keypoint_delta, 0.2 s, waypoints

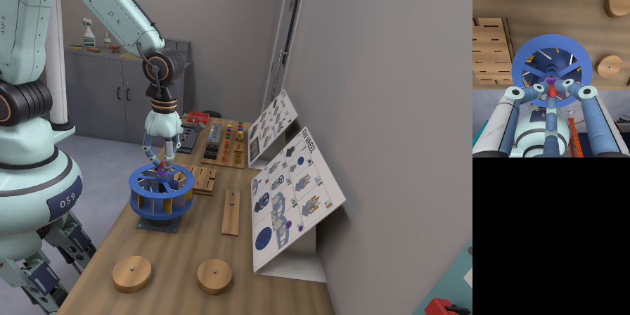R -143 375 616, 1 100 0, -53 1 -85, 12, tips 0 -12 146, 14 6 146, -13 8 146. Base. Camera 569, 7 47 88, 99 -14 0

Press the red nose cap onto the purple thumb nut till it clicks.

R500497500494500490506500510t500511494i483493490m515491492 B500500500
